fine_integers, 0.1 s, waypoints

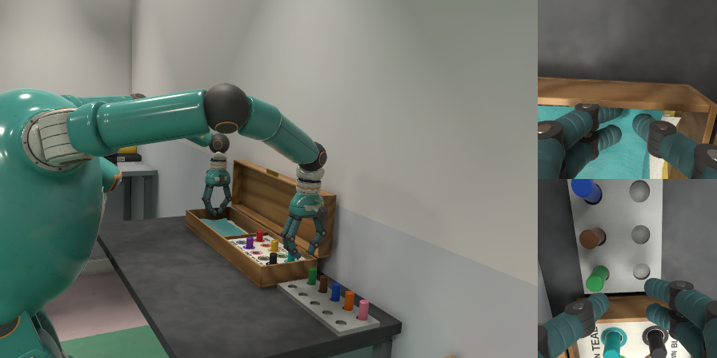R 567 -334 108, 0 2 -100, -100 0 0, 29, tips 0 -24 146, 12 22 147, -12 22 147. L 587 250 56, 0 -2 -100, 100 -1 0, 8, tips 0 13 145, 12 -12 147, -12 -12 147. Base. Camera -83 -1285 508, 48 85 -19, 87 -48 6
56705,-33354,10784,-22068,22172,151,2861,0,-2371,14595,1152,2163,14676,-1152,2236,14662,58685,25002,5582,22217,22038,-261,800,0,1298,14521,1151,-1226,14712,-1152,-1196,14663,0,0,0

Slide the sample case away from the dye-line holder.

56697,-33157,10868,-22097,22194,130,2754,0,-2330,14617,1151,2175,14670,-1151,2248,14661,58479,29075,5409,22332,22093,-61,740,0,1327,14531,1152,-1206,14702,-1151,-1169,14683,-2,33,7
